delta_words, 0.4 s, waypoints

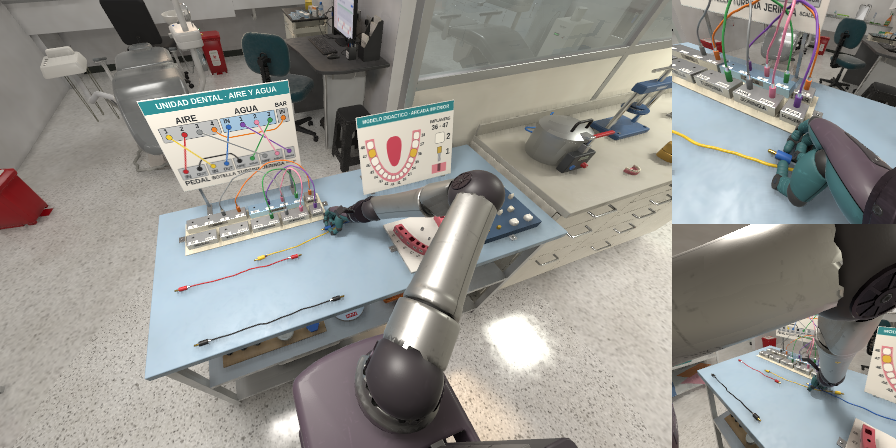R -31 789 627, -43 88 -21, -44 0 90, 5, tips 19 33 104, 18 63 107, 6 43 74, -10 40 66, -22 39 59. Base. Camera 1606, 0 77 64, 100 0 0

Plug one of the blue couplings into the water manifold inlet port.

R left 1 down 4 near 1 tipaway 0 close 3t499500502i501496500m500500501r500500499l500500500 B500500500
